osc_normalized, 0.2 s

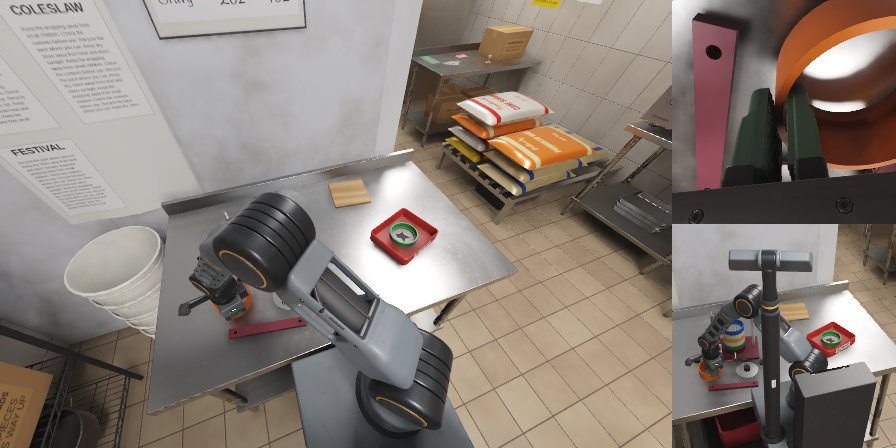R 380 322 53, 0 0 -100, 96 29 0, 8. Base. Head -18 48. Camera 15 143 747, 63 -21 -75, -31 -95 0

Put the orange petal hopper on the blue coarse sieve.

[0.009, -0.041, 0.167, 0.006, 0.000, -0.060, 1.00, 0.000, 0.000, 0.000, 0.000, 0.000]
